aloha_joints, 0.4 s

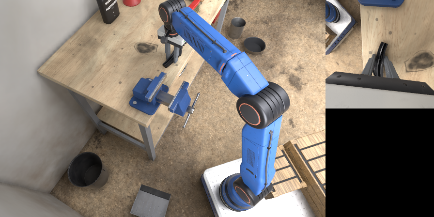R joints 72 17 72 0 91 -111, 488 -733 13, 0 0 -100, 64 -77 -1, 33. Camera 723 -46 825, -12 -46 -88, -96 29 -3
[1.254, 0.295, 1.255, -0.002, 1.593, -1.945, 0.26]

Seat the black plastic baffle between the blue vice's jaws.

[1.247, 0.297, 1.172, -0.003, 1.674, -1.939, 0.18]
